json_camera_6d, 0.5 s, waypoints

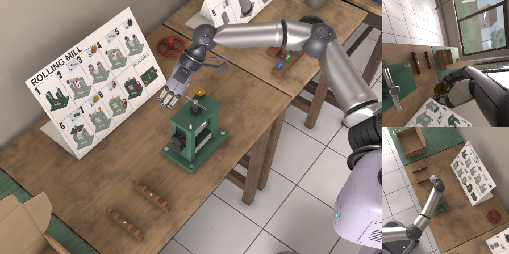R -56 -73 1272, -38 47 80, -39 70 -60, 24, tips 13 21 104, 18 57 106, 3 57 105, -10 51 102. Base. Camera 1241, 0 -59 -81
{"arm": {"position": [-0.056, -0.073, 1.272], "rotation": [0.840, 0.536, 0.084, -0.389, 0.702, -0.596], "gripper": 0.024, "thumb": [0.013, 0.021, 0.104], "index": [0.018, 0.057, 0.106], "middle": [0.003, 0.057, 0.105], "ring": [-0.010, 0.051, 0.102]}, "base": [0.000, 0.000, 0.000]}

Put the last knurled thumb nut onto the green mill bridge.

{"arm": {"position": [-0.006, -0.028, 1.280], "rotation": [0.979, -0.128, 0.156, 0.197, 0.781, -0.592], "gripper": 0.009, "thumb": [0.015, 0.037, 0.099], "index": [0.017, 0.047, 0.103], "middle": [0.004, 0.051, 0.104], "ring": [-0.010, 0.051, 0.102]}, "base": [0.000, 0.000, 0.000]}
